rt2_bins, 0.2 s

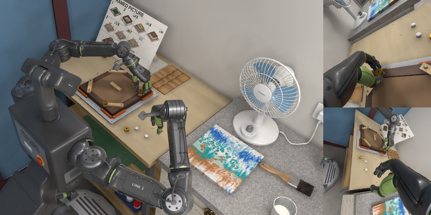R 332 -238 197, 0 0 -100, 49 87 0, 31, tips 15 24 124, 23 70 125, 6 70 125, -10 41 66, -21 39 59. L 534 65 64, -1 0 -100, -38 93 0, 17, tips 15 -31 124, 24 -65 125, 6 -62 125, -10 -43 56, -22 -42 51. Base. Camera -358 -825 1191, 55 46 -70, 70 -71 8

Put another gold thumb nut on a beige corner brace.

0 128 128 128 128 128 128 173 128 128 128 128 128 128 128 128 128 128 128 128 128 128 128 128 128 128 128 128 51 248 128 128 128 128 128 128 128 128 128 128 128 128 128 128 128 128 128 128
